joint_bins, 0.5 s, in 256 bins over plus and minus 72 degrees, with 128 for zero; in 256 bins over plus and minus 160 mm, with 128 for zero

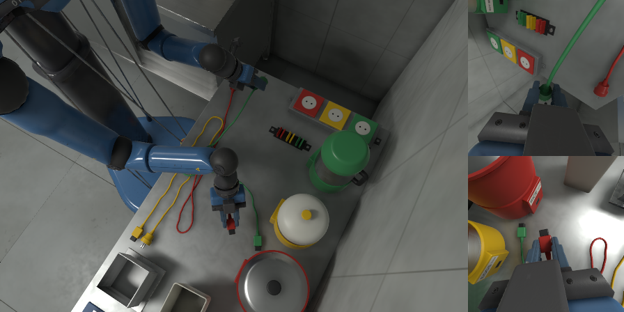R joints -20 17 93 -33 -99 64, 573 -162 105, 31 -46 -83, -79 -61 4, 25. L joints -10 -12 134 -26 -95 -82, 431 255 149, 46 36 -81, -86 -2 -51, 27. Torso joints 711. Base. Camera 701 -285 1174, -20 27 -94, 86 51 -4

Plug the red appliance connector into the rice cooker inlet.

159 112 138 163 168 54 28 142 155 102 149 140 164 27 128 128 128 128
